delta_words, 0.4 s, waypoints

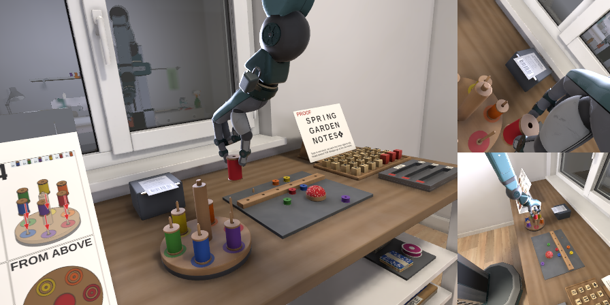R -3 148 512, 0 100 0, -73 0 68, 14, tips 15 26 124, 15 65 126, 7 45 63. Base. Camera 323, -2 26 97, 100 9 0

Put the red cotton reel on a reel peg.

R left 13 up 1 near 7 ccw 1 close 14t501510498i501490497m500500500 B500500500
